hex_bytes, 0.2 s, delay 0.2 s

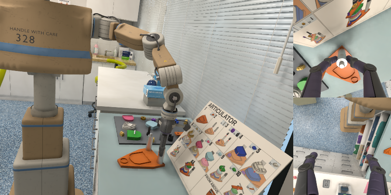R -553 85 677, 0 100 0, 94 0 33, 126, tips 0 -74 146, 0 74 147. L 128 442 729, 0 100 0, -21 0 -98, 18, tips 0 17 145, 0 -18 146. Base. Camera 509, 5 30 95, 99 -15 0

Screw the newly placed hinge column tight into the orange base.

8008008008008008000008008008008008008008038067E6800800800D3680092F8818006588C1800800800
